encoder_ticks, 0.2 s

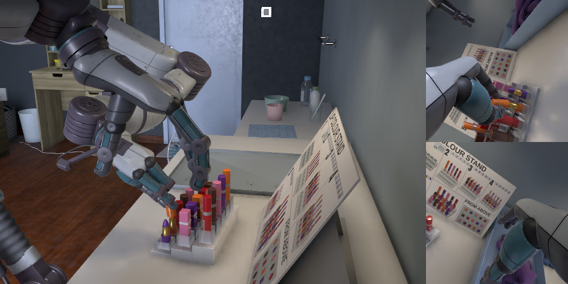R joints 106 76 -85 136 -127 72 -114, 581 -280 252, 0 0 -100, 100 0 0, 119, tips 21 -14 152, 30 130 154, 6 130 155. L joints 83 31 -104 134 -14 -91 57, 521 -47 91, 58 21 -79, -68 66 -33, 4, tips 22 -40 153, 24 -74 155, 9 -56 78. Torso joints 476. Base. Camera 793 -796 462, -22 93 -30, 97 23 0
3249,2907,1076,3592,604,2868,748,119,21,-14,152,30,130,154,6,130,155,2993,2402,861,3572,1889,1012,2698,4,22,-40,153,24,-74,155,9,-56,78,476,0,0,2048

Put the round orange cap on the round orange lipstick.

3249,2907,1076,3592,604,2868,748,119,21,-14,152,30,130,154,6,130,155,2989,2402,860,3568,1885,1015,2699,0,25,-58,148,27,-56,149,9,-56,78,476,0,0,2048
